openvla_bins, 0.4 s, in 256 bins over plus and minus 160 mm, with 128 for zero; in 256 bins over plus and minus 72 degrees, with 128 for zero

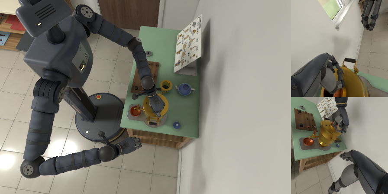R -98 272 1020, -1 40 92, 85 -48 22, 96, tips 15 -12 123, 21 106 124, 4 106 125, -13 107 122, -28 104 102. L 58 93 1124, -2 45 89, -59 -73 35, 9, tips 17 -29 107, 18 -62 108, 6 -44 64, -10 -43 57, -22 -41 53. Base. Camera 1313, 1 -40 -92

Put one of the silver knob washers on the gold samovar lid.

128 128 128 128 128 128 255 128 128 128 128 128 128 128 128 128 128 128 128 128 128 128 129 132 135 126 120 131 0 128 128 128 128 128 128 128 128 128 128 128 128 128 128 128 128 128 128
